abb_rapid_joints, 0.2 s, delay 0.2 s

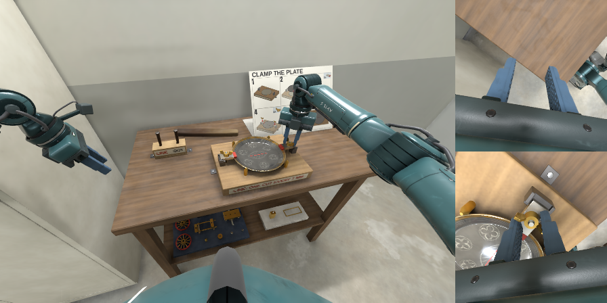R joints 77 21 -62 47 -115 99 47, 624 -239 92, -1 0 -100, -44 -90 0, 25. L joints 59 76 -51 108 -87 82 -21, 445 346 147, 22 -26 -94, -77 -64 0, 40. Torso joints 306. Base. Head 0 41. Camera 114 0 482, 76 0 -66, 0 -100 0
T_ROB_R: MoveAbsJ [77.2,21.4,-61.8,46.7,-114.8,98.6,46.5], vmax, fine, tool0;
T_ROB_R: g_MoveTo 24.9;
T_ROB_L: MoveAbsJ [59.3,76.3,-50.7,108.1,-86.6,82.4,-21.1], vmax, fine, tool0;
T_ROB_L: g_MoveTo 40.0;
Set_torso [306.1];
Set_base [0.0,0.0,0.0];
Set_head [-0.1,41.0];

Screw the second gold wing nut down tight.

T_ROB_R: MoveAbsJ [77.9,21.6,-62.2,46.9,-114.2,99.1,41.9], vmax, fine, tool0;
T_ROB_R: g_MoveTo 33.9;
